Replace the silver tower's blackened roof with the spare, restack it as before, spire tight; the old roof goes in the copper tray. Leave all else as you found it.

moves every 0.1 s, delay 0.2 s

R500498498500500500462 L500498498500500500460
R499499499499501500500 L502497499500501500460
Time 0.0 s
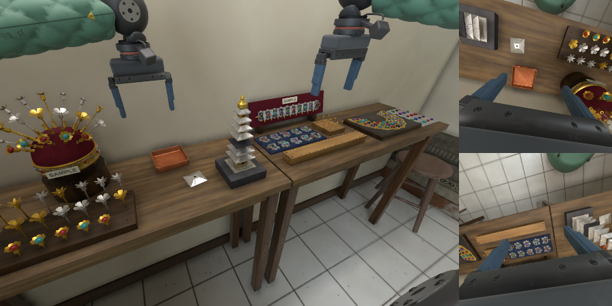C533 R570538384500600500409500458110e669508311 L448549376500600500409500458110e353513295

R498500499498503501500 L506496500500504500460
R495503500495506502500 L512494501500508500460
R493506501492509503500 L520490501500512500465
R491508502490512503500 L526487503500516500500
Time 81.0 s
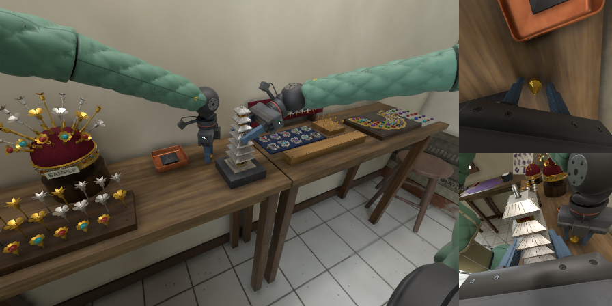C533 R507572383418542461457500590053e652507337 L483606405500600500507500600039e404497320

hold
hold
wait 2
R504498501 L499493498
R511498504 L499485498
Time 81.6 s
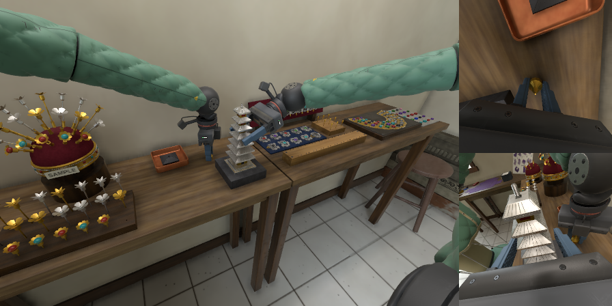C533 R507572383419543461457500590072e651507337 L483606405500600500507500600025e404497320

R521497509e507508496 L500471499
R530495513e511511493 L500460499
R539493517e514514490 L500450499
R542490519e514516490 L501447498
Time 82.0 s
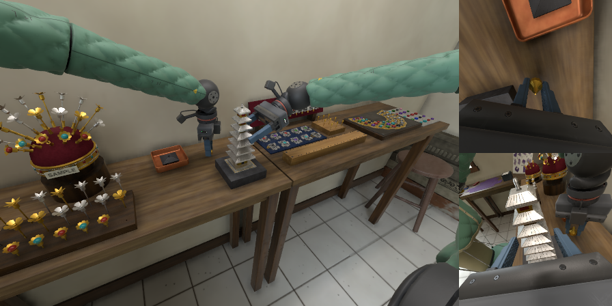C533 R515571387418543461457500590072e656510333 L483596405500600500507500600025e404492317

R543484519e513513489 L503444497
R540478518e510508490 L505445495
R537476516e507505492 L506444493
R532479513 L507446492
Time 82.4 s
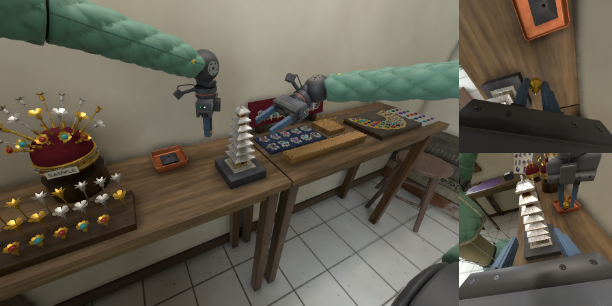C533 R532566395418542461457500590072e663516327 L484575404500600500507500600025e403483311

R523484510 L509446492
R514489505 L511446491
R506495501 L516450487
R502497499 L523457481
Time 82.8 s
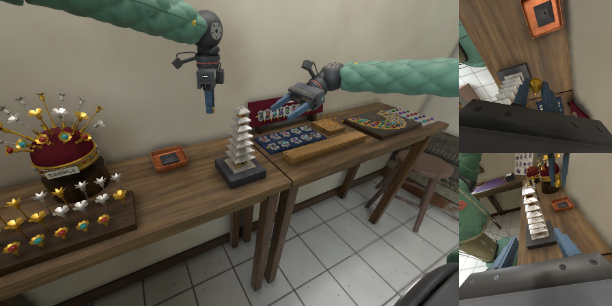C533 R542560400418543461457500590072e666518324 L488553401500600500507500600025e406474306

L532470475
L538483471
L538495471
L534500473e522495502
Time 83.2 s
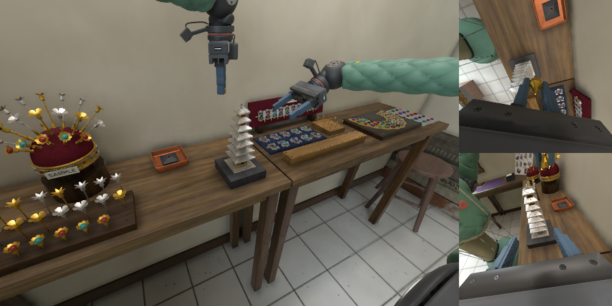C533 R543559401419543461457500590072e666519324 L500540392500600500507500600025e412467302

L522505482
L509508491
L501507497
hold
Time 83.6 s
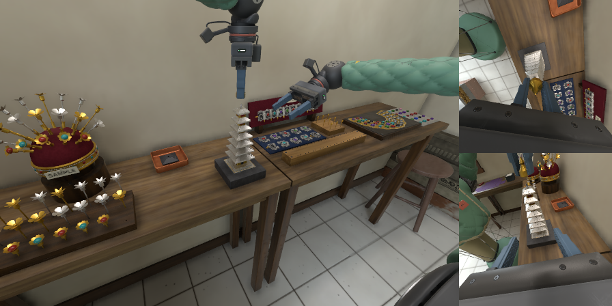C533 R543559401419543461457500590072e665518324 L510542385500600500507500600025e416464301

hold
hold
L500499498
hold
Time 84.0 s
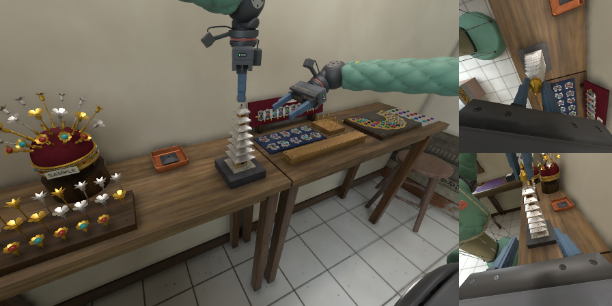C533 R543559401419543461457500590072e665518324 L510543385500600500507500600025e416464301

hold
L499499498
hold
hold
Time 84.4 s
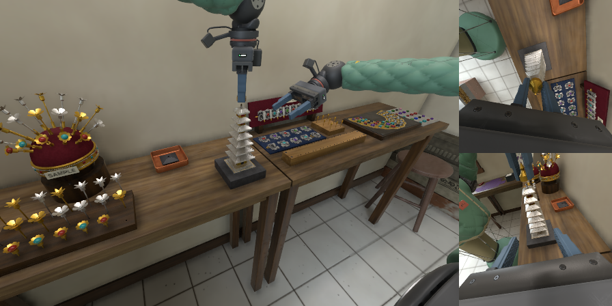C533 R543559401419543461457500590072e665518324 L510544385500600500507500600025e416464301

hold
L500500499
L500502499
L500504498
L499504498
L499504498
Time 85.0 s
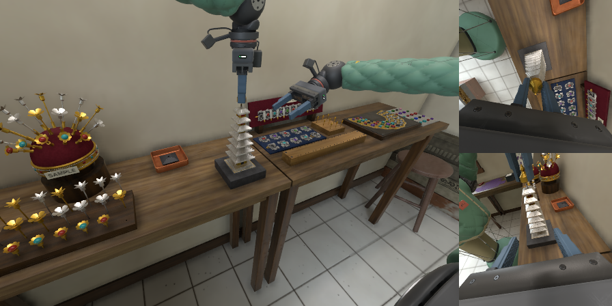C533 R543559401419543461457500590072e665518324 L510545385500600500507500600025e416465302

L499504499
L500504498
L500504498
hold
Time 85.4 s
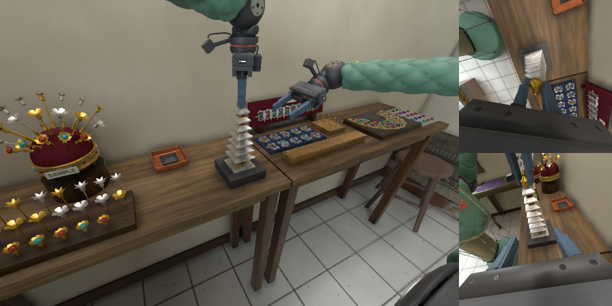C533 R543559401419543461457500590072e665518324 L510547385500600500507500600025e416465302

L499498498
hold
hold
hold
hold
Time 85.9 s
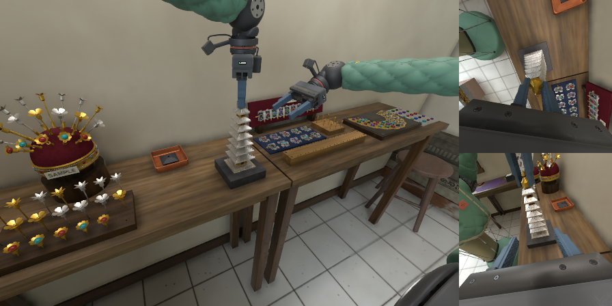C533 R543559401419543461457500590072e665518324 L510547385500600500507500600025e416466302

hold
L500499499500521500500
L500499499500543500500
L499499499500555500500
L500499499500555499500
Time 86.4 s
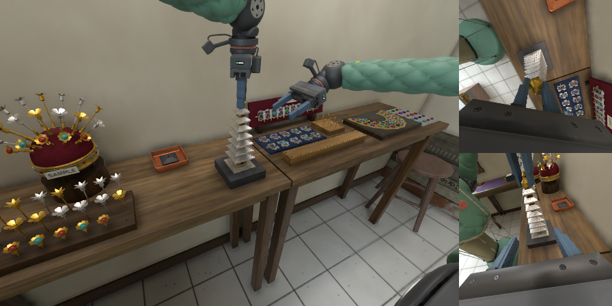C533 R543559401419543461457500590072e665518324 L510547385500600500535500594025e413470305

L500499499500555499500
L500499499500556499500
L499499499500555499500e493530518
L499499499500556499500
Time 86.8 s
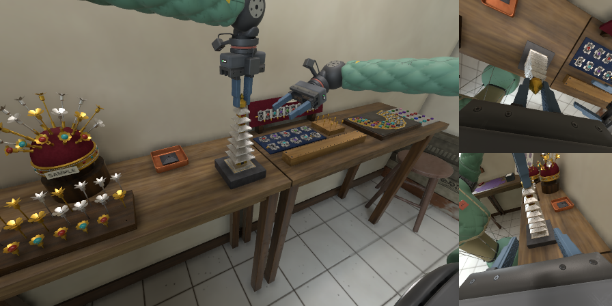C533 R543559401419543461457500590072e666518324 L510547385500600500586500551025e408478310

L499499499501555500500
L499499499501555499500
L500499499500555499500
L499499499500556500500
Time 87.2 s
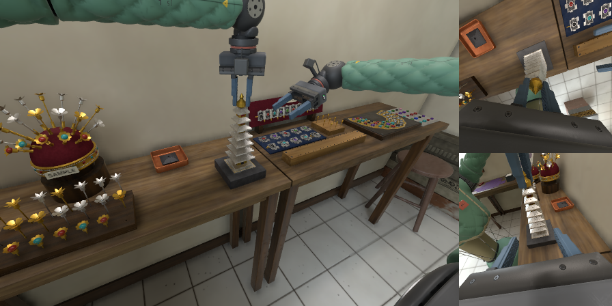C533 R543559401419543461457500590072e665518323 L510547385500600500597500476025e404488315

L500499499500555500500e501525513
L499499499500555500500
L499499499500555500500
L499499499500555499500
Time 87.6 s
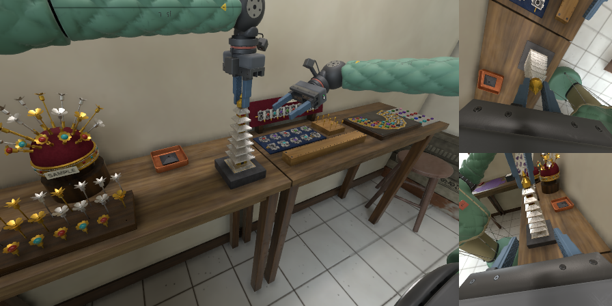C533 R543559401419543461457500590072e666518323 L510547385500600500542500409025e401500320

L499499499500555499500
L499499499500555500500e504522510
L500499499500555500500
L500499499500555500500
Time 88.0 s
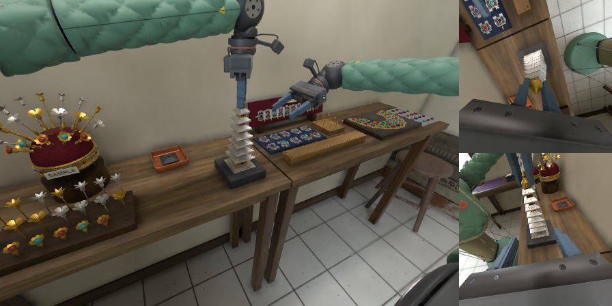C533 R543559401419543461457500590072e665518323 L510547385500600500466500406025e400508324

L500499499500555500500
L500499499500555500500
L500499499500555500500e505517507
L500499499500556500500
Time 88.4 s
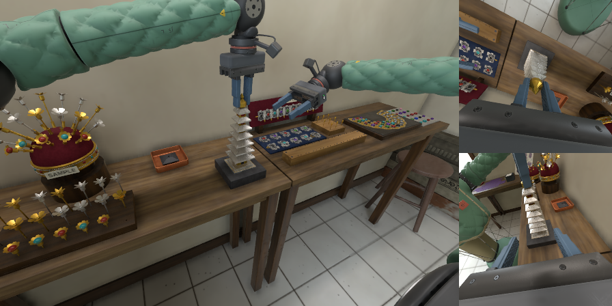C533 R543559401419543461457500590072e666518323 L510547385500600500410500456025e400516326

L500499499500555500500
L500499499500554500500e506514506
L500499499500544500500e504496500
L500499499500535500510e504492499
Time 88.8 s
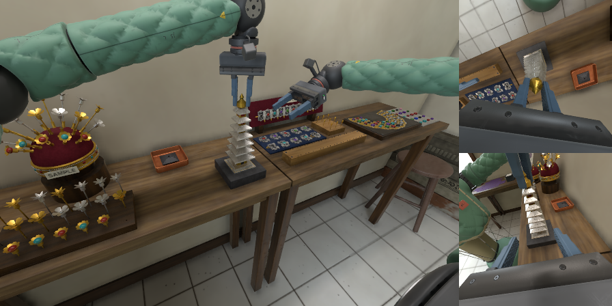C533 R543559401419543461457500590072e666518323 L510547385500600500405500532025e401521328

L500499499500520500500
hold
hold
L499499498501497500500
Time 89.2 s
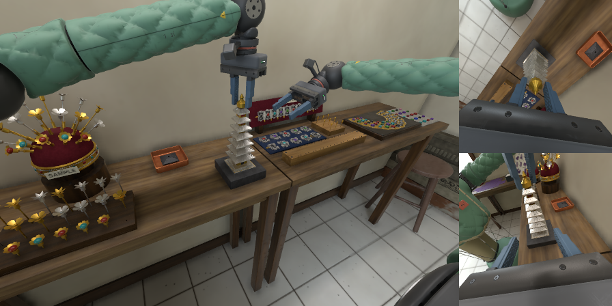C533 R543559401419543461457500590072e666518323 L510548385500600500421500561035e401518327

L499498498501478500500
L499498498500458500500
L500498498500447500500e504487497
L500499499500444500500
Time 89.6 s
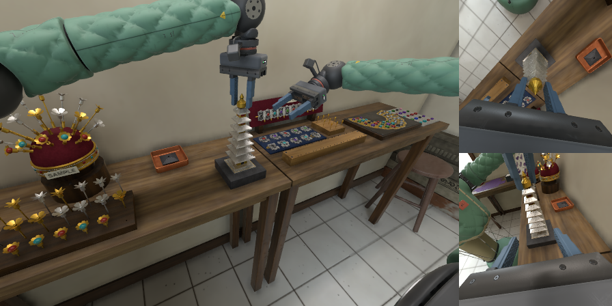C533 R543559401419543461457500590072e666519323 L510548385500600500406500535035e400516326

L499498499500445499500
L499498499500445500500
L499498498500444500500e506484496
L500498498500444500500
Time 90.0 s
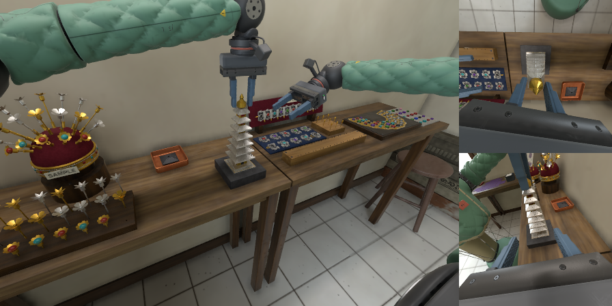C533 R543559401419543461457500590072e666519323 L510548385500600500409500458035e400509324

L499498498501444500500
L499498498501445500500
L499498498500444500500e509482495
L500498499500444499500
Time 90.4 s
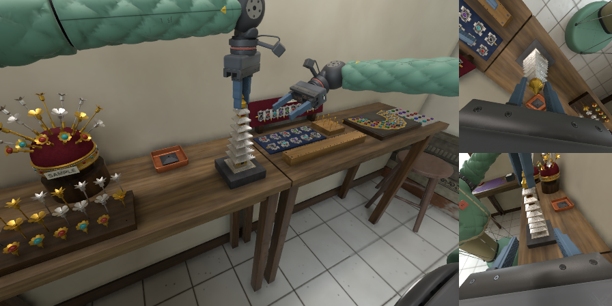C533 R543559401419543461457500590072e666519323 L510548385500600500457500410035e401503322

L500499498500444500500
L499499498500445500500e511481494
L500498498500444500500
L500498498500445500500
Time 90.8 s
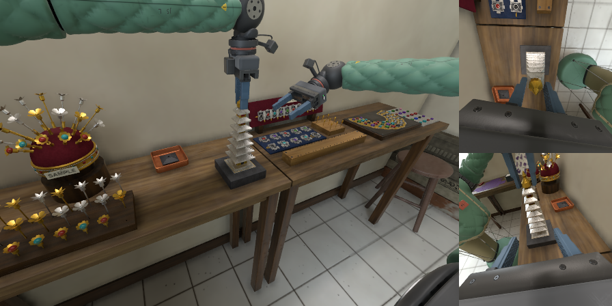C533 R543559401419543461457500590072e666518323 L510548385500600500543500410035e403491317

L500498498500445500500
L499498499501445500500e516479491
L499498499501444500500
L499498499500443500500
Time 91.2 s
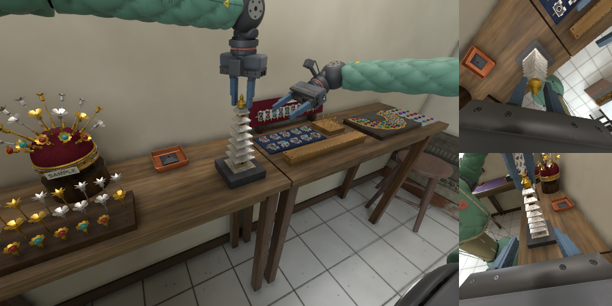C533 R543559401419543461457500590072e666518323 L510548385500600500594500466035e406481312

L499498499500444500500e521478491
L499498499500444500500
L500498498500445500500
L500498498500445500500
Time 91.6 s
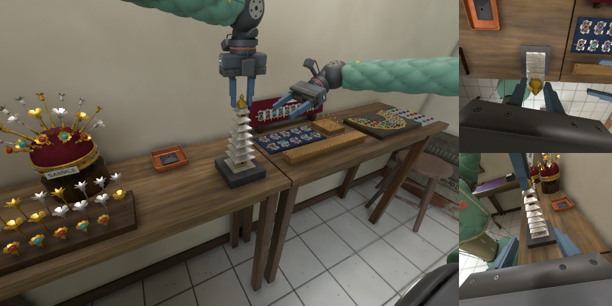C533 R543559401419543461457500590072e665518324 L510548385500600500590500544035e413470305

L500498499500444500500e529479488
L500498499500444500500
L499498498500444500500
L499498498500447500500
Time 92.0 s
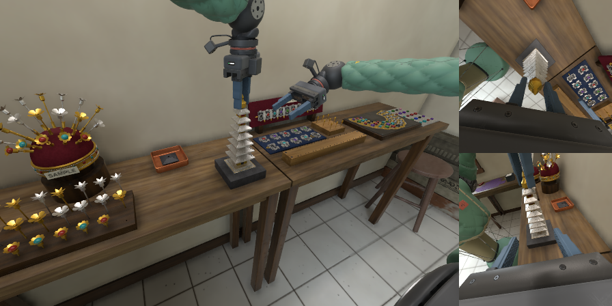C533 R543559401419543461457500590072e665518324 L510548385500600500541500591035e419462300

L499498498500455500500
L499498499500464500500
L499498499500480500500
L499499499500493500500
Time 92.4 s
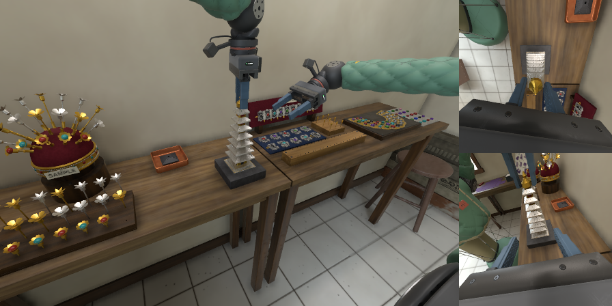C533 R543559401419543461457500590072e665518324 L510548385500600500467500595035e432452292

hold
L499498499500500500465
L500498498
hold
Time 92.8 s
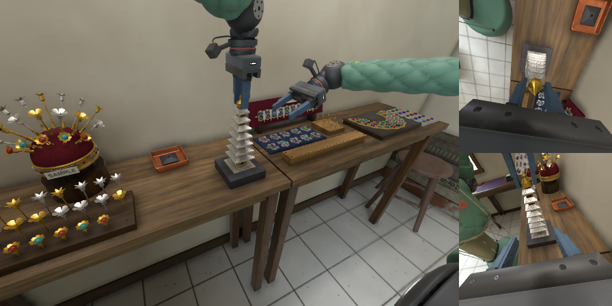C533 R542559401419543461457500590072e665518324 L510548385500600500461500592035e433451291

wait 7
L499497499
hold
hold
L500497499501522500500
L500497499501544500500
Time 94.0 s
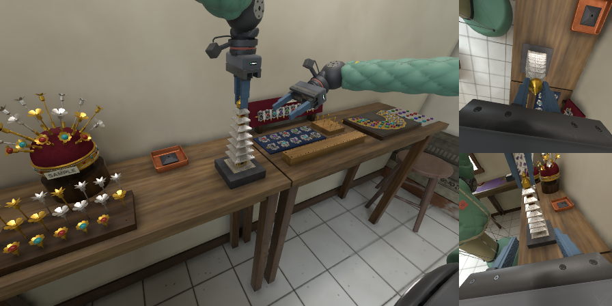C533 R543559401419543461457500590072e665518324 L510548385500600500461500592025e433451291

L499497499500556500500
L500498499500556499500e476529526
L500498499500557499500
L500498499500556500500
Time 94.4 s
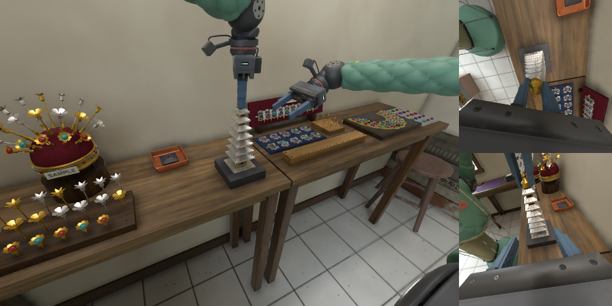C533 R542559401419543461457500590072e665518324 L510548385499600500508500600025e425457296

L500498499500556500500
L500498499500557499500
L500498499500556499500
L500498499500556499500e488532521
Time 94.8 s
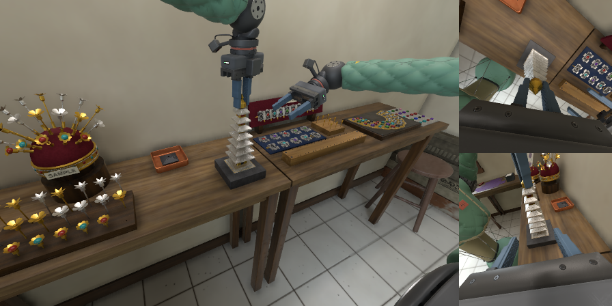C533 R543559401419543461457500590072e665518324 L510548385499600500583500555025e413470305

L500498499500556499500
L500498499500557499500
L500498499500556499500
L500498499500556499500e494531518
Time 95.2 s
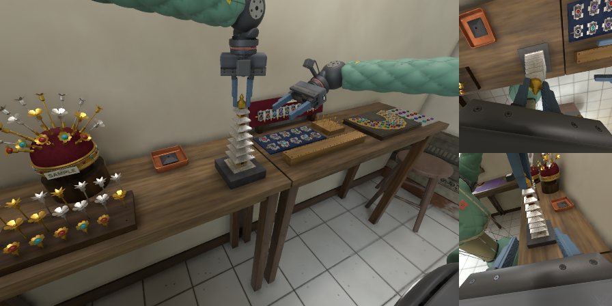C533 R543559401419543461457500590072e666518323 L510548385500600500599500490025e408478310

L500498499500556499500
L500498499500556499500
L500498499500556499500
L500498499500555499500e500527514
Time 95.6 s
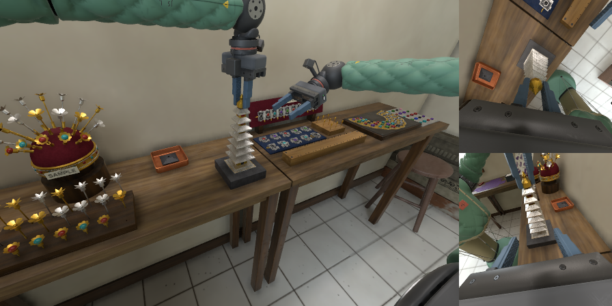C533 R543559401419543461457500590072e666519323 L510548385500600500554500416025e403492317

L500498499500556499500
L500498499500556500500
L500498499500556500500
L500498499500557500500e504524512
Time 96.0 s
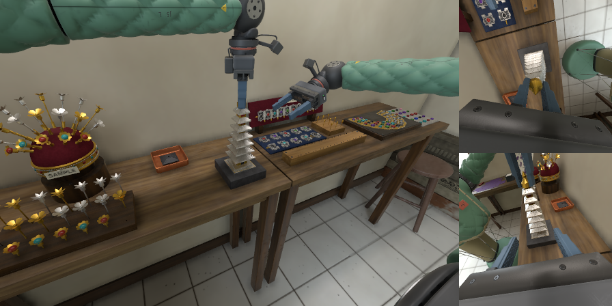C533 R543559401419543461457500590072e666518323 L510548385500600500479500402025e401501321

L500498499500556500500
L500498499500557500500
L500498499500556500500
L500498499500557500500e505520509
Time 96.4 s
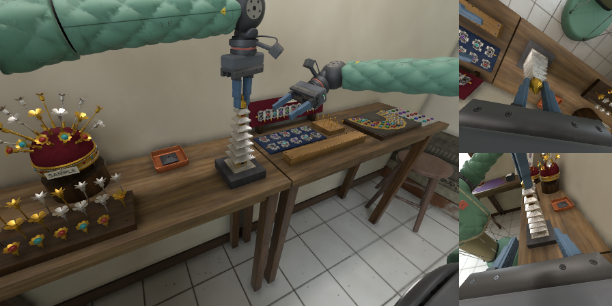C533 R543559401419543461457500590072e666518323 L510548385500600500421500438025e400507323

L500498499500557500500
L500498499500554500500
L500498499500546500500
L500498499500536500510
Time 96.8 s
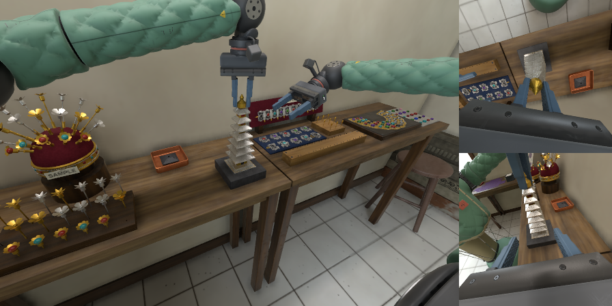C533 R543559401419543461457500590072e666519323 L510548385500600500402500522025e400516326

L500498499500521500500
hold
hold
L500498498500496500500
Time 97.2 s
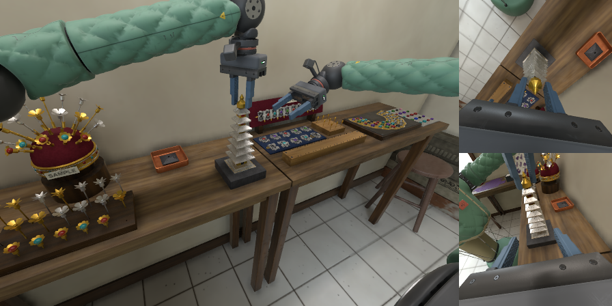C533 R543560401419543461457500590072e666519323 L510548385500600500421500561035e400519327

L499498498500478500500
L499498498500458500500e504490498
L499498498500447500500
L500498498500444500500
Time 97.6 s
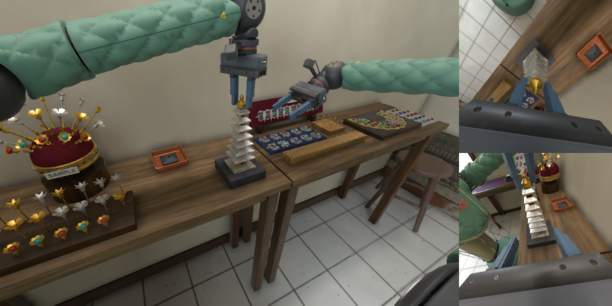C533 R543559401419543461457500590072e666519323 L510548385500600500410500544035e400516327

L500498498500444499500
L499498499501444500500
L499498499500445500500e505484496
L499499498500444500500
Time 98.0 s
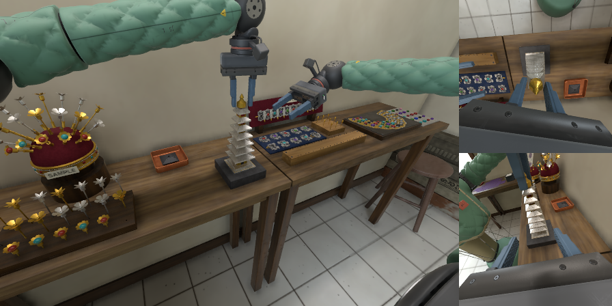C533 R543559401419543461457500590072e666518323 L510547385500600500406500467035e400510324

L500498499500444500500
L500499499500444500500
L500498499500445500500e509483495
L499498498501445500500
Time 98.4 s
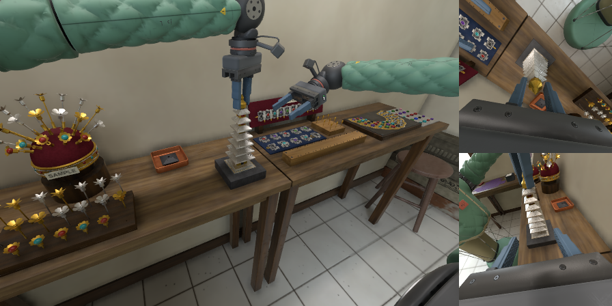C533 R543560401419543461457500590072e666519323 L510548385500600500457500410035e401502321

L499497498501445500500
L499498498500445500500
L499499499500444500500e512481494
L500499499500444500500
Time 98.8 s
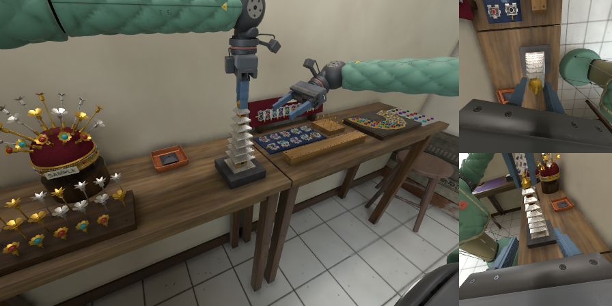C533 R543559401419543461457500590072e666518323 L510548385500600500534500406035e402493317

L500497498501444500500
L500498498500445500500e515479491
L499498498500444500500
L499498499500444500500
